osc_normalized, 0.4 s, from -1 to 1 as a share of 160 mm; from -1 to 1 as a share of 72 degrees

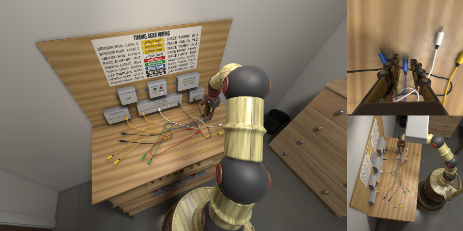R 562 -311 50, 0 -5 -100, -99 -13 0, 23. Base. Head -22 48. Camera 50 160 777, 62 -25 -74, -37 -93 0

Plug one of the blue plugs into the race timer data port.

[0.002, -0.021, -0.167, 0.020, 0.001, -0.018, 0.65, 0.000, 0.000, 0.000, 0.000, 0.000]
